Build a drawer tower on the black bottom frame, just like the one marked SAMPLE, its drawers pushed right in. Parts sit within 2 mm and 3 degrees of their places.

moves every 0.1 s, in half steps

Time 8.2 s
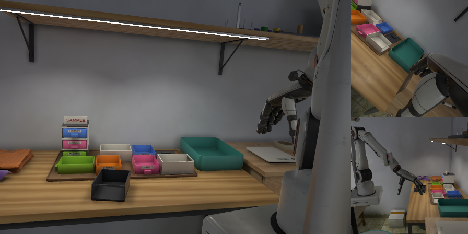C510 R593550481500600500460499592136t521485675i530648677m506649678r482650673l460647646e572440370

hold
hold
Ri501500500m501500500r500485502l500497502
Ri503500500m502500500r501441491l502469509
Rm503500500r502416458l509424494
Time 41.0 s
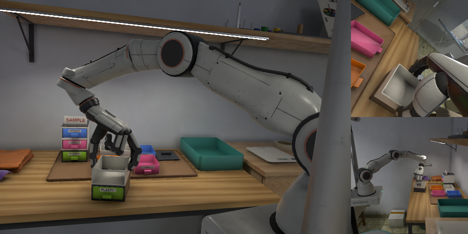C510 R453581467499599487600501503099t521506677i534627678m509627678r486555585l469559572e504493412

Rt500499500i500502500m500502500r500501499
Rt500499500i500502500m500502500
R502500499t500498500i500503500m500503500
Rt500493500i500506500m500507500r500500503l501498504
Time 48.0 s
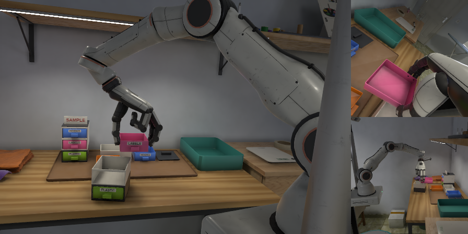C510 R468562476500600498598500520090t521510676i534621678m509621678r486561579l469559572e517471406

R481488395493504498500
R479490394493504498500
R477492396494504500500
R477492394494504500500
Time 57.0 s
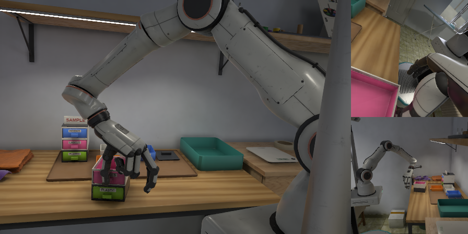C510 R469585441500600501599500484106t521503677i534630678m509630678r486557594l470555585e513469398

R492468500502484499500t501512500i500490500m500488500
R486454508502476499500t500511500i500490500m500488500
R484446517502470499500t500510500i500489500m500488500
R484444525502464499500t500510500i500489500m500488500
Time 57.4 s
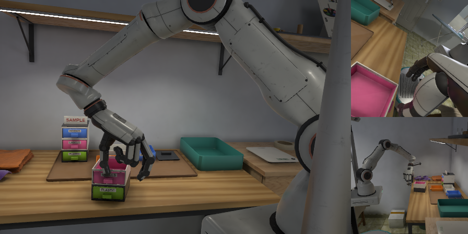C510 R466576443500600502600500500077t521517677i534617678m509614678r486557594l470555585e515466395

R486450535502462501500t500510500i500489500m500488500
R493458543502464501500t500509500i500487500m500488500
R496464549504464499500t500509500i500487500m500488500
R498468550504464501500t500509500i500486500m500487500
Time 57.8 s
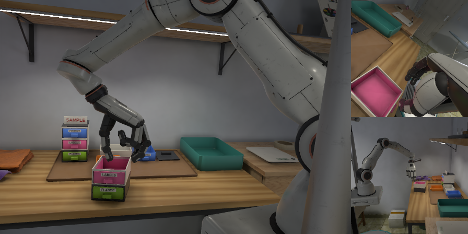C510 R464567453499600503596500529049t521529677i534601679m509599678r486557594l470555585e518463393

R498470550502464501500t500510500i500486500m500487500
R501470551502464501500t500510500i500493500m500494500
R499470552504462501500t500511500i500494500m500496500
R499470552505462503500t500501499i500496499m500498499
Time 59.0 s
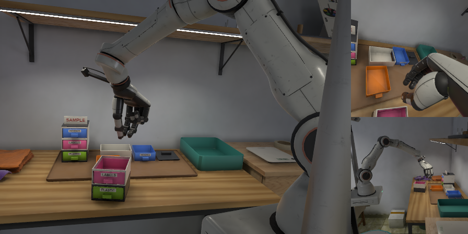C510 R457561495493600502542501591017t521547676i534586678m509586678r486557594l470555585e527460402

R479530594503464505500
R478530592503464505500
R479532594503464505500
R479532594504464507500
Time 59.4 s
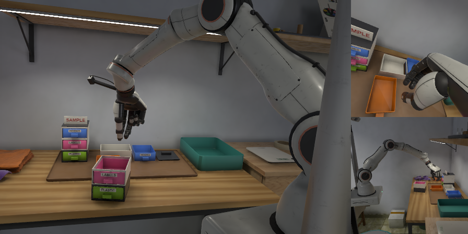C510 R452567513492600500518501598017t521547676i534586678m509586678r486557594l470555585e525469413

R477532595502464508500
R472532592502464508500
R470532582504468507500
R471532570503474505500
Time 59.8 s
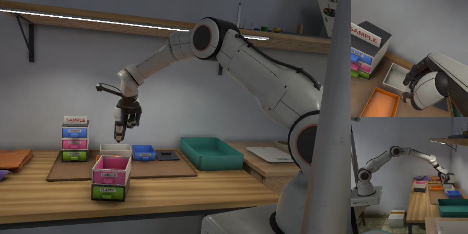C510 R445575535490600497487502599017t521547676i534586678m509586678r486557594l470555585e523484427

R478528549503482505500
R485524531503488505500
R493514514502494506500
hold
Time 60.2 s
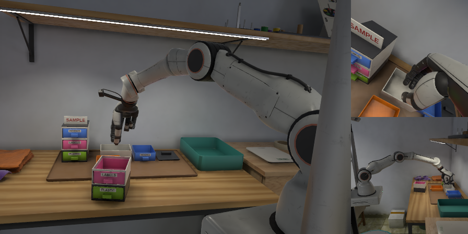C510 R441580543490599496476501597017t521547676i534586678m509586678r486557594l470555585e522496433

hold
hold
B504499500
B517497500
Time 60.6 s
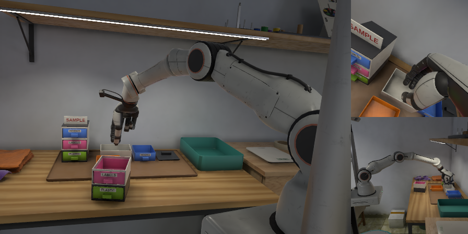C510 R441580543488599497476500597017t521547676i534586678m509586678r486557594l470555585e522495434

B532495500
R501504504500500500500 B540494500
B539493500
B527495500
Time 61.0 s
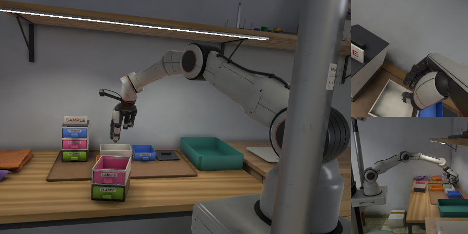C510 R437581559488599497476500597017t521547676i534586678m509586678r486557594l470555585e518495449

B512498500
hold
hold
hold
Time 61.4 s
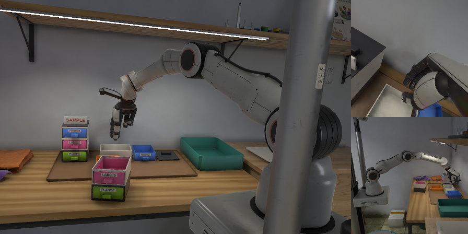C510 R437580561488599497476500597017t521547676i534586678m509586678r486557594l470555585e517495451

hold
hold
hold
R504500499
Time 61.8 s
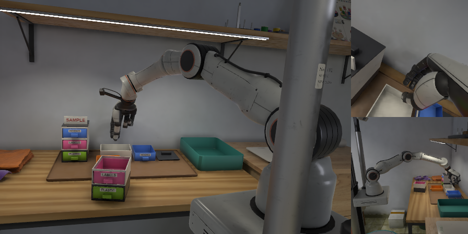C510 R437581562488599497476500597017t521547676i534586678m509586678r486557594l470555585e517495451

R503512497
R505526497
R505534497
R506536498
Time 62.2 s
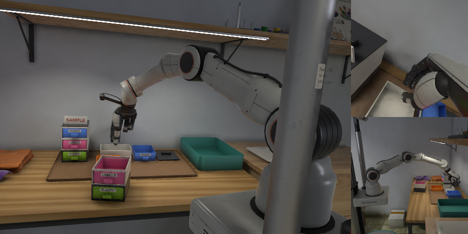C510 R437587561488599497476500597017t521547676i534586678m509586678r486557594l470555585e517496452

R504534499
R504526499
R502510499
hold
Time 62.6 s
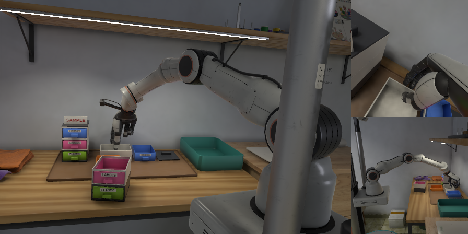C510 R437591561488599497476500597017t521547676i534586678m509586678r486557594l470555585e517499453

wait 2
Rt500504500i500495500m500495500
hold
Rt500504500i500494500m500494500
Rt500504500i500494500m500494500
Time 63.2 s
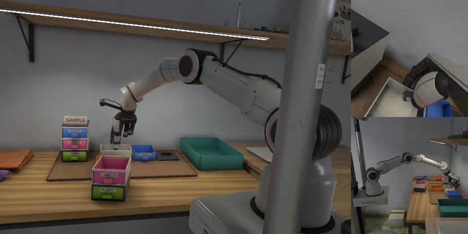C510 R437591561488599497476500597008t521551676i534581678m509581678r486557594l470555585e517499453

Rt500504500i500494500m500495500
Rt500504500i500494500m500494500
Rt500504500
Rt500505498i499496498m500497498r500500499l501500499
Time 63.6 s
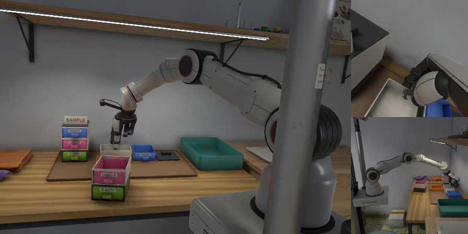C510 R437591562488599497476500597000t521554677i534575679m509575679r486557594l470555585e517499453

Rt502517494i498492496m499493495r500500496l501501497
Rt503527489i497487494m499488493l501501496
R501490498t503529488i496486494m498487493r500500496l501501496
R501476498r500500496l501501496
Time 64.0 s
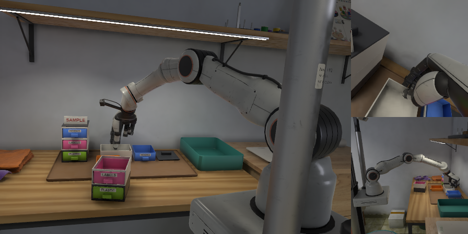C510 R437591561488599497477500597000t521556676i534574678m509575677r486557590l470556581e517498453

R502460499r500500496
R502446499i497485494r500501496l500501497
R504440499r500501496l500500497
R504444499
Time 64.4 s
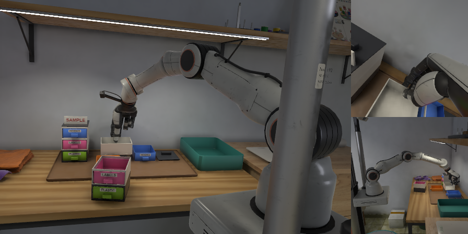C510 R437582561488599498477499597000t521556676i533574678m508575677r486558585l470558577e518494451

R502458499i497486494r499501496l500501497
R502482499
hold
Rr500502498l500501498
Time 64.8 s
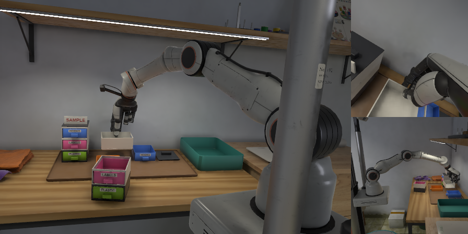C510 R437577561488599497476500597000t521556676i534573678m508575677r486559582l469558574e518493451

hold
hold
Rr500502499
R503494497
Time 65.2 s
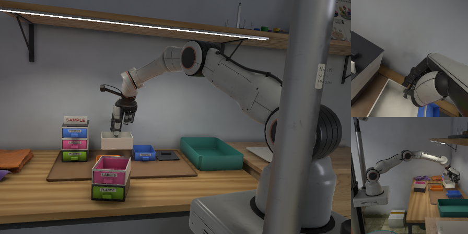C510 R437577561488599497476500597000t521556676i534573678m508575677r486561580l469559572e518493451

hold
hold
hold
R509488477498508501500
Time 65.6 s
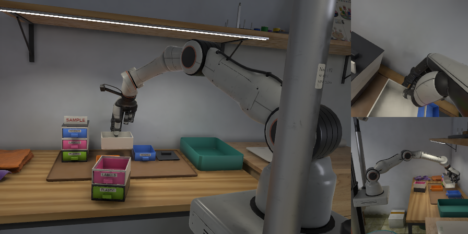C510 R437576561488599497477500597000t521556676i534573678m508575677r486562580l469559572e518492451

R515476453498520501500
R516468436500528500500
R518470427499534498500
R519472423499538498500
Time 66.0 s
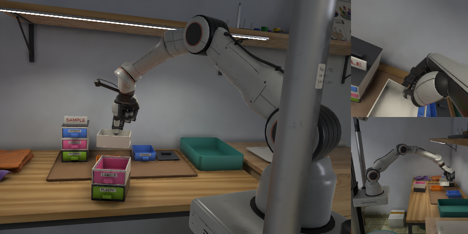C510 R441571547486599500500500600000t521556676i534573678m508575677r486562580l469559572e519478441

R518472425498538499500
R517474423497538497500
R515474424497538497500
R515476424497538497500
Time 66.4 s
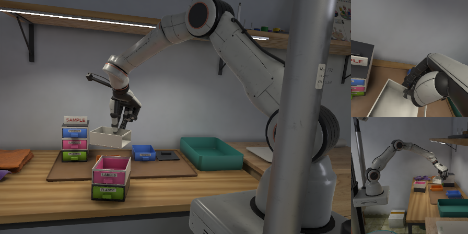C510 R443566533486599504525500597000t521556676i534573678m508575677r486562580l469559572e519469430

R516476426497538497500
R515476424495538497500
R516478426495538497500
R522482424498540499500
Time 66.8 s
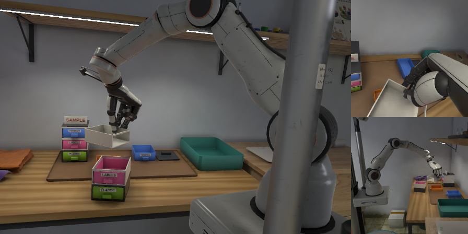C510 R447561515488599507555501584000t521556676i534573678m508575677r486562580l469559572e519464423

R524486424498538499500
R528492425498538499500
R532496424496540499500t505528489i495486494
R534498423496540499500
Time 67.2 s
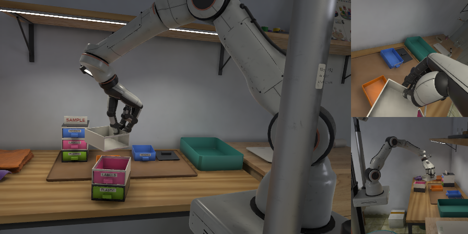C510 R453560499489599510577502564000t521556676i533574678m508575677r486562580l469559572e519461417

R532498424498538499500
R534500425497538497500
R534500425496538499500
R535500427496538499500
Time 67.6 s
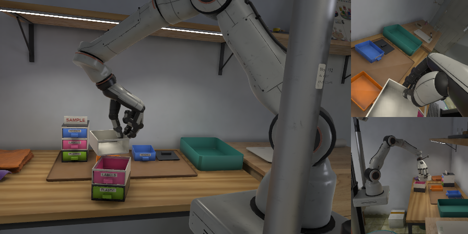C510 R459560483492599512592503540000t520556676i532574678m507574677r486562580l469559572e520458412

R533500427498538499500
R530502434498540499500
R529508443498540499500
R522514457498534501500
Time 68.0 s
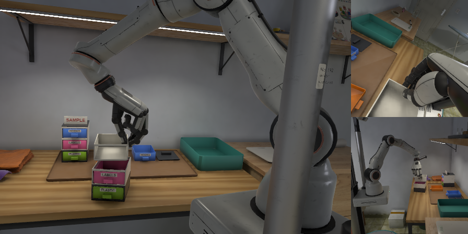C510 R465561470496599513599503512000t520556676i532574678m507574677r486562580l469559572e520457409

R517518471498528501500
R512516482498520499500
R508514490496512501500
R505506497498506501500
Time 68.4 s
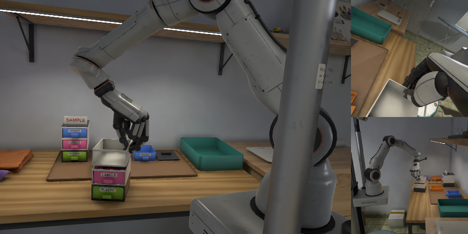C510 R467565467497599513600503499000t520556676i532574678m507574677r486562580l469559572e519459410

R506502498
Rt504528489
hold
Rr499497502
hold
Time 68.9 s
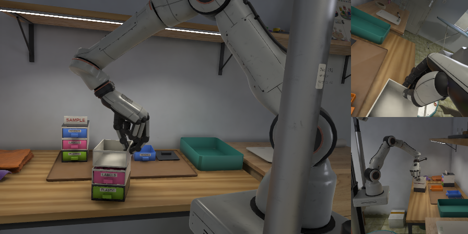C510 R467565467498599513600502499000t520556676i532574678m507575677r486561580l469559572e518459411

Rr499497503
Rr500498503
R502496499501500502500r500498502
Rr500497502
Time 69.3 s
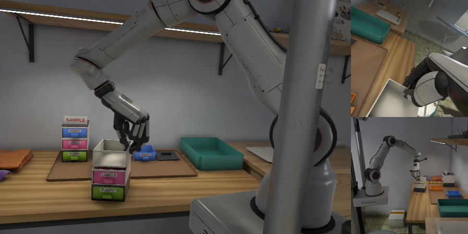C510 R467565467498599513600502499000t520556676i532574678m507575677r485557583l469559573e518459411

hold
hold
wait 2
R500502500501498502500
R498506501501496502500
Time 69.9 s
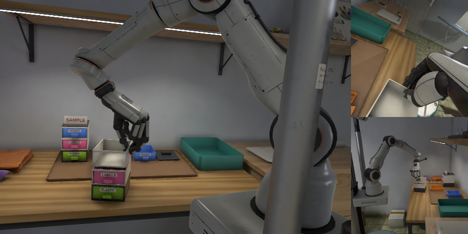C510 R467566467497599513600503500000t520556676i532574678m507575677r486555584l469559573e518459411

R499508498
R501506498
R504504499
R504504499
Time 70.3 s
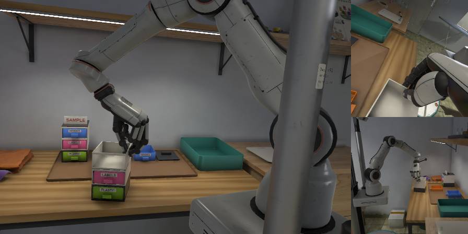C510 R466568467497599513600503501000t520556676i532574678m507574677r486555584l469559573e518459411

R502504499
R502504499
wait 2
R502500499t502514495i499493497m500493497r500499501
R502496499t500501500i500499500m500499500r500500501
Rt500499500i500501500m500501500r500501500
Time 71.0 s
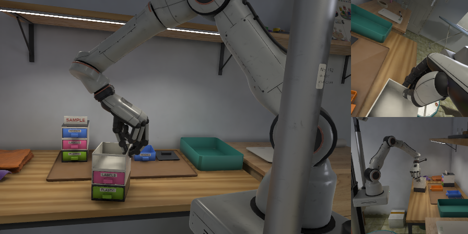C510 R466568467497599513600503501000t520555676i533575678m508575678r486554585l469559573e518459411

R502496499t500499500i499502500m500502500r500501499
R504494499t500499499i499502499m500502499
R504492499t500498500i500503500m500503500l499500500
R502482501t501491500i501510500m500509500r501500503l500498503
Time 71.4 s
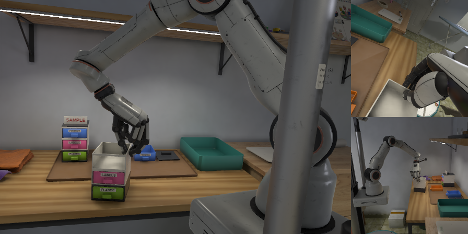C510 R466567467496599513600504501002t520553676i532577678m508577677r486555584l469559572e518459411

R502474506t501486500i501515500m501514500r501501505l501497505
R505470517502498499500t501483500i501518500m501518500r501500504l501497508
R507474533502496499500t500482500i501518500m501518500r500500503l501499506
R507486558502494499500t500482500i501518500m500518500r499500503l501500504
